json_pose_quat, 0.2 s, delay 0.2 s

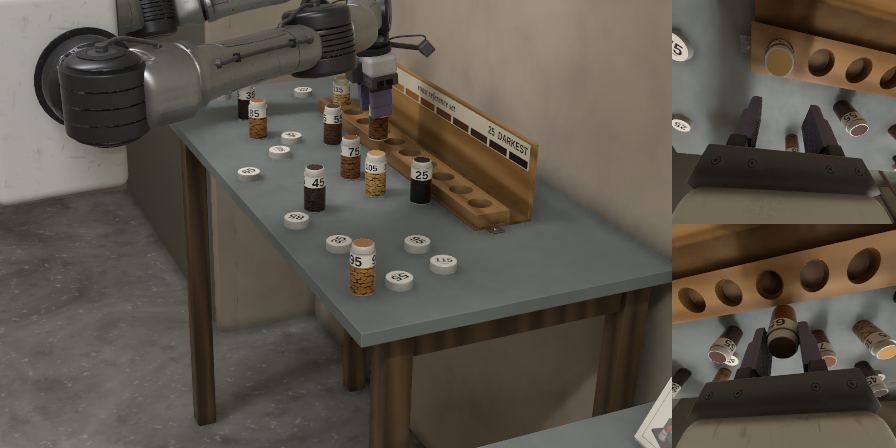R 632 129 925, 10 -1 -99, -8 -100 0, 34. L 653 380 934, 9 0 -100, -9 -100 0, 51. Base. Camera -304 -1460 1518, 43 80 -41, 88 -47 1
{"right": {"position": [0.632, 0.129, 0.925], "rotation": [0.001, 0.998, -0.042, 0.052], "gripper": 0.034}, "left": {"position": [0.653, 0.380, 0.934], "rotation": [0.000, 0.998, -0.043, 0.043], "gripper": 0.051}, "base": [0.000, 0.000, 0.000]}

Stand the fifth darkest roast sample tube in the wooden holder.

{"right": {"position": [0.666, 0.080, 0.923], "rotation": [0.002, 0.998, -0.043, 0.053], "gripper": 0.027}, "left": {"position": [0.554, 0.357, 0.934], "rotation": [0.001, 0.999, -0.043, 0.014]}}
